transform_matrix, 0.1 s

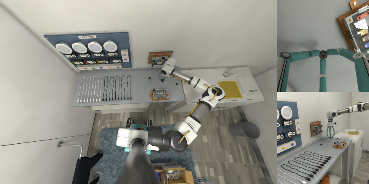R 620 -200 76, 0 0 -100, -65 76 0, 17, tips 0 -14 199, 14 8 199, -12 7 199. Base. Camera 108 5 1042, 34 4 -94, 10 -99 0
matrix: -0.756 -0.654 0.004 0.620 -0.654 0.756 0.003 -0.200 -0.005 0.000 -1.000 0.076; gripper: 0.017; thumb: 0.000 -0.014 0.199; index: 0.014 0.008 0.199; middle: -0.012 0.007 0.199
base: 0.000 0.000 0.000

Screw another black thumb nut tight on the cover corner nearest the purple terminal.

matrix: -0.286 -0.958 0.001 0.587 -0.958 0.286 0.006 -0.220 -0.007 0.000 -1.000 0.077; gripper: 0.002; thumb: 0.000 -0.002 0.195; index: -0.001 0.000 0.193; middle: 0.004 -0.002 0.193
